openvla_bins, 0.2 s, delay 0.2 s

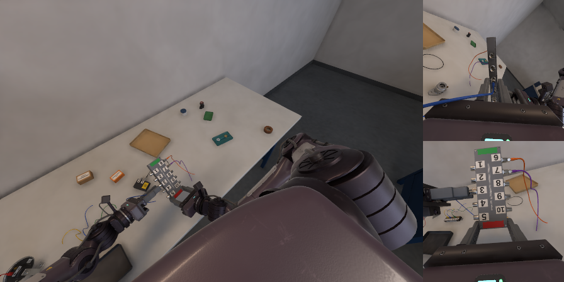R -141 226 679, -78 -7 62, 57 -49 66, 60. L -221 191 633, 57 -50 66, 69 -15 -71, 18. Camera 846, 0 -63 -78

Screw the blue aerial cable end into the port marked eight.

128 128 128 128 128 128 115 128 128 128 179 83 188 41
